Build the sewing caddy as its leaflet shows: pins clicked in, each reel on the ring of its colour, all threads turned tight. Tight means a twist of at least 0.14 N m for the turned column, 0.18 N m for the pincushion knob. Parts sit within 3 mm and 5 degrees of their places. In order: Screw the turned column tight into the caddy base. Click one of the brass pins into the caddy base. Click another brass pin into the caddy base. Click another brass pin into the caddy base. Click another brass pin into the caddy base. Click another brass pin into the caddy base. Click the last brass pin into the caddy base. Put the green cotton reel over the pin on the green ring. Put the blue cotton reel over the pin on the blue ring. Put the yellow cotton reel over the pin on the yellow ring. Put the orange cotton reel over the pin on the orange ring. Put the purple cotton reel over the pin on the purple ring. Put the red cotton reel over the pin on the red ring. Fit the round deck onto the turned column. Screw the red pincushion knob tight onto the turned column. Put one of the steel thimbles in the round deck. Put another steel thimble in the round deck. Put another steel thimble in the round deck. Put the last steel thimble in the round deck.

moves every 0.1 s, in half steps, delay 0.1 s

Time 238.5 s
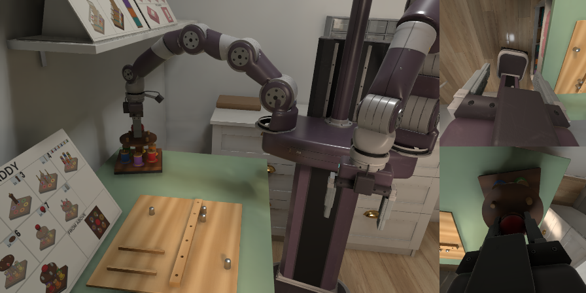C524 R431617540500600501498499600048e488524519 L579600391500600500406500535094e613496430

R503502499500616500500
R503502499499614502500
R503502499499614502500
R503502499499614502500
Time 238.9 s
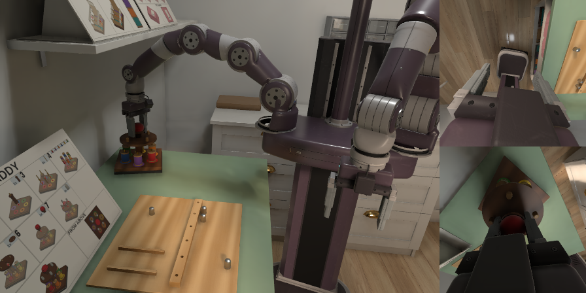C524 R431617540500600501573499569048e488524519 L579600391500600500406500535094e613496430

R503502499499616502500
R503502499501616503500
R503502499501614503500
R503502499501614503500
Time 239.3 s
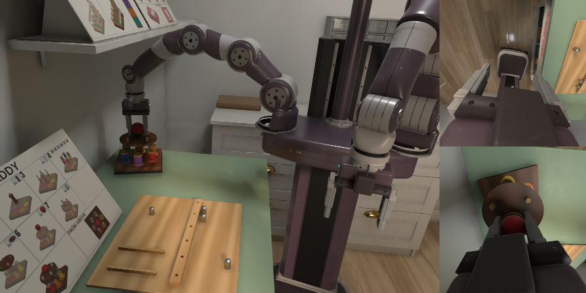C524 R432617540501600501600499492048e488524519 L579600391500600500406500535094e613496430

R503502499501614503500
R503502499501614503500
R503502499501616503500
R502502501501614503500
